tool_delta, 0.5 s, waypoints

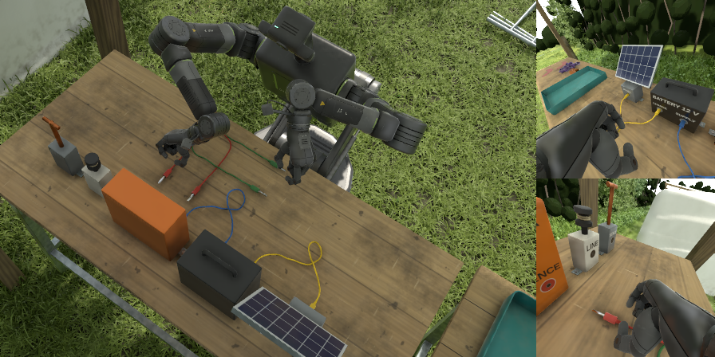R -212 1483 931, -21 93 -32, -84 0 54, 14, tips 17 26 106, 17 68 107, 6 43 74, -10 40 66, -22 39 60. L 115 1278 773, -33 93 -16, -44 0 90, 15, tips 17 -26 106, 17 -68 108, 7 -43 74, -10 -40 66, -22 -39 60. Base. Camera 1527, 5 86 51, 100 -6 0

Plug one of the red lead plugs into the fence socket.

R499500551501499500499t500499499i499500500m500500500r501500500l500500501 L500500500t499501500i500500500m500499499r500500499l500500500 B500500500
